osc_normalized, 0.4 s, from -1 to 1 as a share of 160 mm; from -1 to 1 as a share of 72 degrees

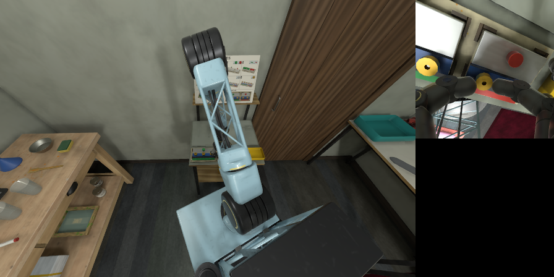R 481 -170 47, -1 -11 -99, -7 -99 11, 20, tips 0 -23 158, 30 97 175, 0 20 161, -30 100 175. Camera 9 170 936, 57 -27 -78, -43 -90 0

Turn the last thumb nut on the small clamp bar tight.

[0.000, 0.000, 0.000, 0.000, 0.000, 0.000, 0.67, 0.000, -0.001, 0.000, 0.000, 0.124, -0.092, 0.000, 0.008, -0.006, 0.000, 0.115, -0.081]
